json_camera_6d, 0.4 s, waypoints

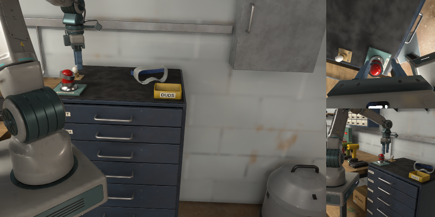R -336 -177 1072, -4 90 43, 39 41 -82, 61. Base. Camera 425, 3 -90 -43
{"arm": {"position": [-0.336, -0.177, 1.072], "rotation": [0.919, -0.139, 0.369, 0.392, 0.410, -0.824], "gripper": 0.061}, "base": [0.000, 0.000, 0.000]}

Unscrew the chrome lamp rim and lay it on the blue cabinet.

{"arm": {"position": [-0.388, -0.155, 1.087], "rotation": [0.996, -0.004, 0.089, 0.082, 0.433, -0.898], "gripper": 0.073}, "base": [0.000, 0.000, 0.000]}
